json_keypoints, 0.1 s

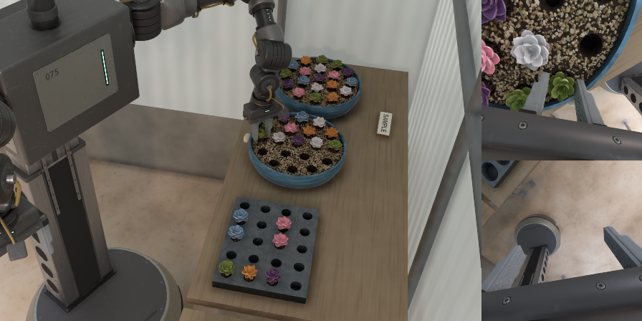R 481 -411 485, 0 0 -100, 0 -100 0, 110. L 301 495 82, 0 -1 -100, -37 -93 1, 34. Base. Camera 1128 -640 1289, -45 57 -69, 77 64 2
{"right": {"points": [481.5, -410.7, 604.7, 481.5, -345.8, 484.7, 481.4, -475.8, 484.7]}, "left": {"points": [301.0, 495.8, 202.5, 291.2, 469.7, 82.6, 311.5, 520.1, 82.3]}, "base": [0.0, 0.0, 0.000]}

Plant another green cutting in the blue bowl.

{"right": {"points": [481.5, -410.9, 604.7, 481.6, -345.9, 484.6, 481.5, -475.9, 484.7]}, "left": {"points": [301.8, 494.9, 202.4, 289.1, 464.1, 82.5, 313.9, 525.7, 82.4]}}
